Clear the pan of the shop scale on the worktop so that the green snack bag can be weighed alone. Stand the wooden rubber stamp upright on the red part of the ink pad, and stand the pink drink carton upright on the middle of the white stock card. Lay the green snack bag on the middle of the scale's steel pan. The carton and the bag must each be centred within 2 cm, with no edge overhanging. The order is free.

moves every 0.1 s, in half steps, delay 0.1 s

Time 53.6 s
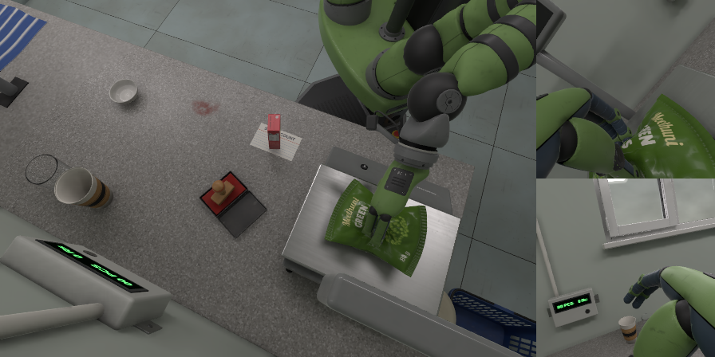C570 R452588403510560421417461460118t515472641i523610644m506610644e533559526 L545643277514594468554520582036t515491646i523440644m507441645e628564365

L501506502t500507499i501485500m500485499
Lt500509499i500478500m499480499
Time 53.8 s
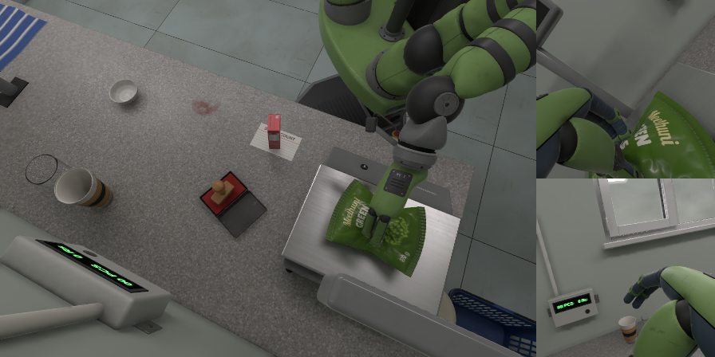C570 R452587403510560421417461460118t515472641i523610644m506610644e533559526 L545644277514594467554521582041t515493646i523437644m507437645e628564365

Lt500508499i500481500m499481499
Lt500506499i500486499m499487499
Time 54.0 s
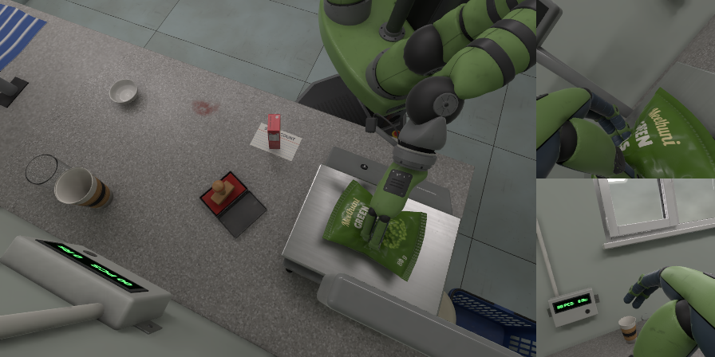C570 R452588403510560421417461460118t515472641i523610644m506610644e533559526 L545644277514594467554520582061t515499645i523423644m506424644e628564365

Lt500503500i500492499m500495500
Lt500501500i500498500
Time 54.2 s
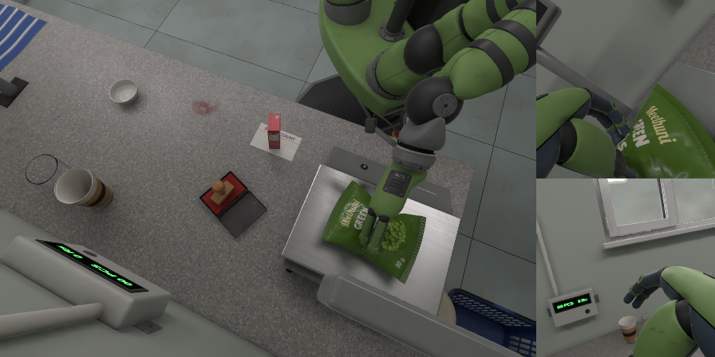C570 R452588403510560421417461460118t515472641i523610644m506610644e533559526 L545644277514594468554520582072t515502645i523415644m506415644e628564365

Lt500499500i500501500m500501500
Li500502500
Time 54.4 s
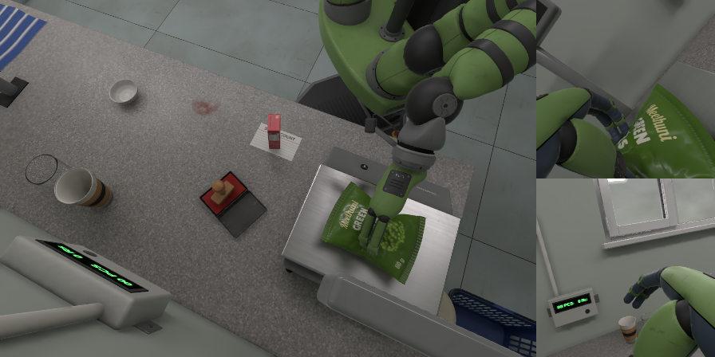C570 R452588403510560421417461460118t515472641i523610644m506610644e533559526 L545644277514594468554520582073t515503645i523414644m506416644e628564365

Li500502500
hold
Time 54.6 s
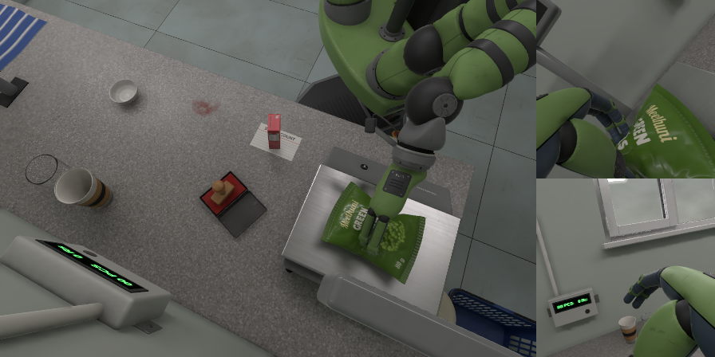C570 R452588403510560421417461460118t515472641i523610644m506610644e533559526 L545644277514594468554520582072t515502645i523415644m506416644e628564365

hold
Lt500503499i500497500m500497500
Lt500504499i500496500
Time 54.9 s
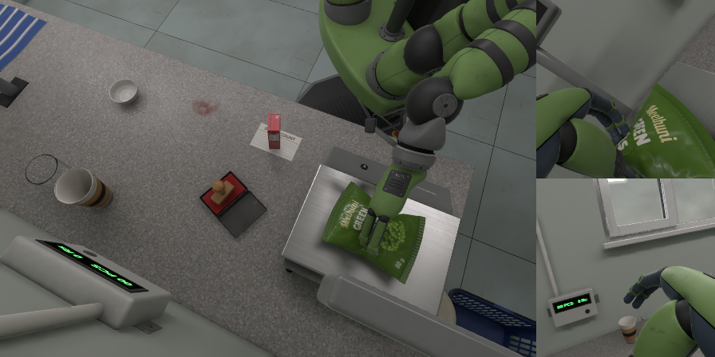C570 R452588403510560421417461460118t515472641i523610644m506610644e533559526 L545644277514594468554520582072t515502644i523416644m506416644e628564365

Lm500497500
hold
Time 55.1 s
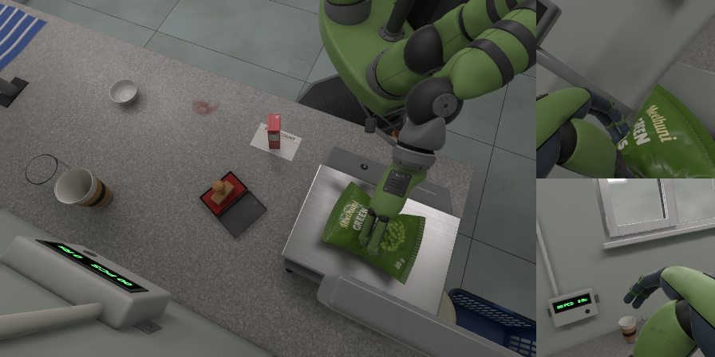C570 R452588403510560421417461460118t515472641i523610644m506610644e533559526 L545644277514594468554520582076t515504644i523414644m506414644e628564365

L501494502t500503499i500497500m500498500
L501476502t500508499i500491500m500493500
L502452503t500511501i500484500m500487500
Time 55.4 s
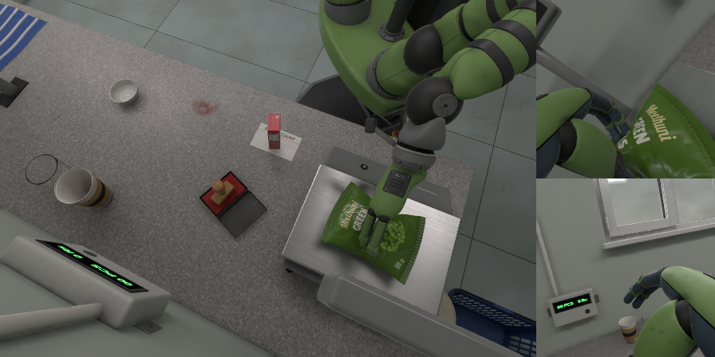C570 R452588402510560421417461460118t515472641i523610644m506610644e533559526 L545644277514594468554520582079t515506644i523412644m506412644e628564365

L507422517498504501500t500515500i500483500m500484500
L517404534498506501500t500516497i500485500m500483500
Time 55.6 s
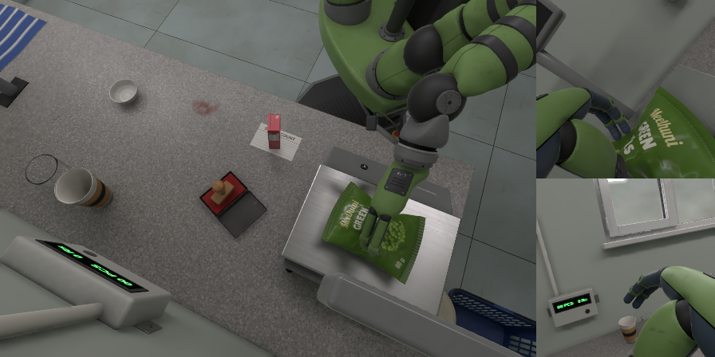C570 R452588402510560421417461460118t515472641i523610644m506610644e533559526 L545639277514594467554520581096t515513645i523401644m506403644e631565366

L530406561500512500500t500513496m500489500
L540420583500518500500
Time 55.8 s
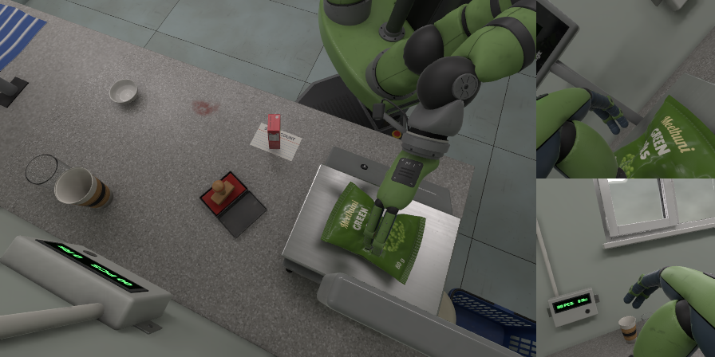C570 R452588402510560421417461460118t515472641i523610644m506610644e533559526 L546631280512593467556521580116t515523643i523391644m506392644e638567368

L546432598502522499500e608554528
L546436602500522500500
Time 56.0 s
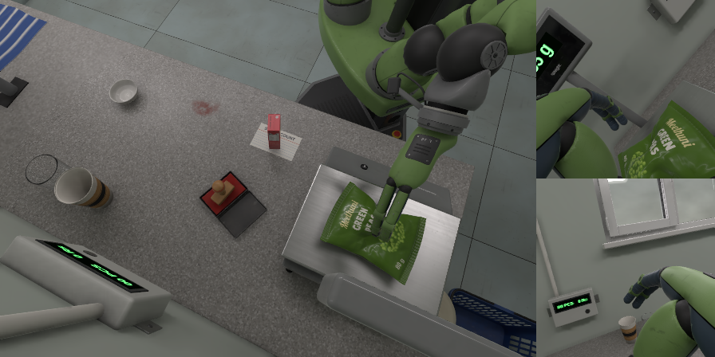C570 R452588403510560421417461460118t515472641i523610644m506610644e533559526 L550624288510593466561521576118t515527641i523389644m506390644e648572372

L545438601502522499500
L544442597502520499500
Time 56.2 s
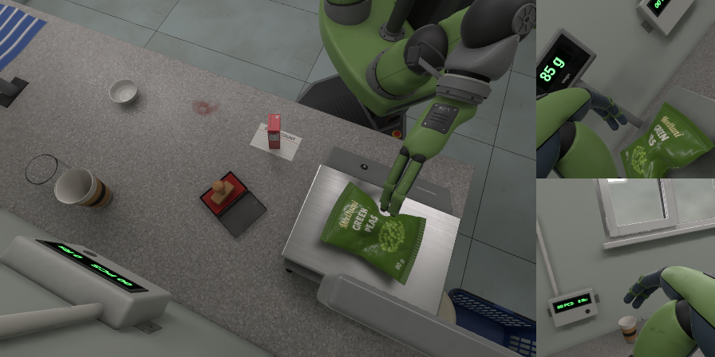C570 R452587403510560421417461460118t515472641i523610644m506610644e533559526 L553618297508593465566522572118t515528641i523389644m506390644e656577374

L536452581502516499500
L527462560502512499500
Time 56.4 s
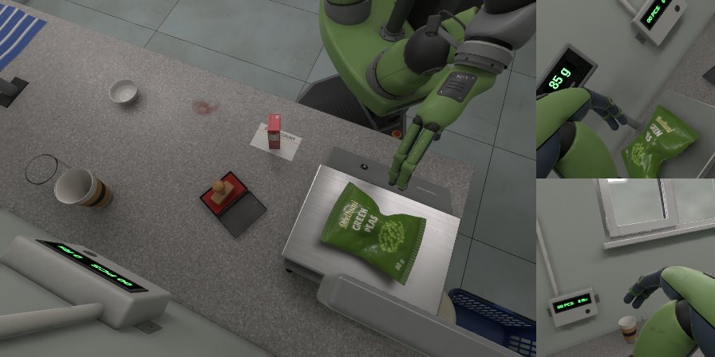C570 R452587403510560421417461460118t515472641i523610644m506610644e533559526 L556614304506593465569521569118t515528641i523389644m506390644e660580375

L515478535
hold
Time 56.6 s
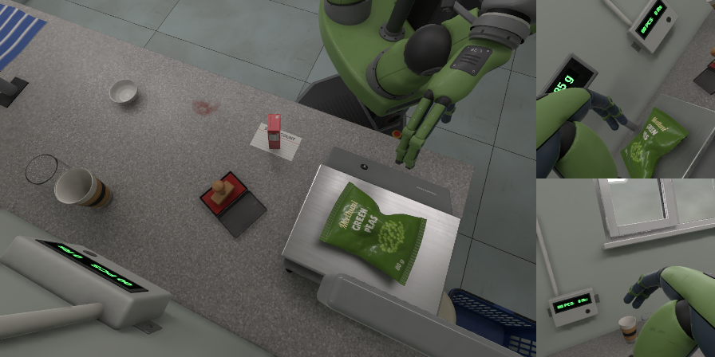C570 R453587403510560421417461460118t515472641i523610644m506610644e533559526 L559610310505593464572521566118t515528641i523389644m506390644e664583376

hold
hold
